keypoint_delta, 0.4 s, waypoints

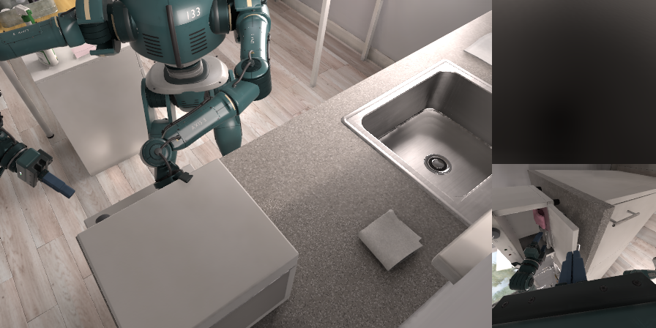R -442 735 488, 76 54 -35, -49 84 23, 1. L -117 743 371, 42 65 -63, -83 0 -55, 88. Base. Camera 848, -1 79 61, 100 2 0

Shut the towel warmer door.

R501501501502496499497504501 L436437624482534529481534530 B500500500
